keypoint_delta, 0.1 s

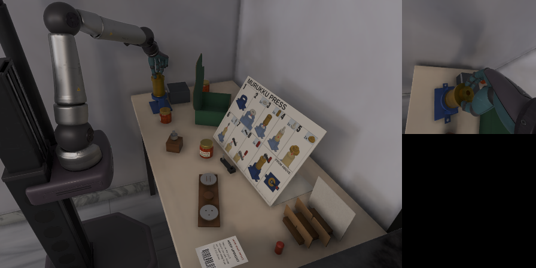R -206 547 1230, 0 100 -1, 29 1 96, 37, tips 13 20 124, 24 73 125, 6 72 125, -9 40 59, -22 39 54. Base. Camera 731, 0 59 81, 100 -1 0

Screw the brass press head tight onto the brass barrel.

R500498500529500494473499511t500497500i500503500m500505500r500500503l501499503 B500500500
